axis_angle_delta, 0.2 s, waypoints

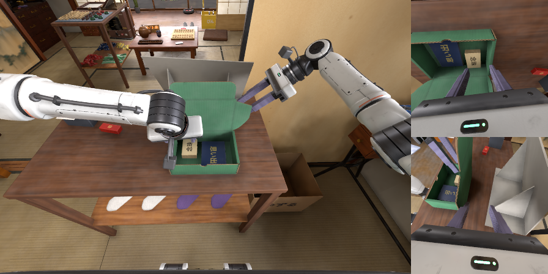R 616 -137 892, 0 70 -71, 100 0 0, 60. L 489 79 855, 48 4 -88, -12 99 -2, 61. Base. Head 0 50. Camera 147 0 1276, 64 0 -77, 0 -100 0

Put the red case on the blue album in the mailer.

right position: 0.0 0.0 0.0; rotation: -0.23 0.44 -0.87 0.4
left position: -1.5 8.0 -0.6; rotation: -0.15 0.20 0.97 16.5; gripper: 5.7
base: 0.0 0.0 0.0
head: -0.2 0.0
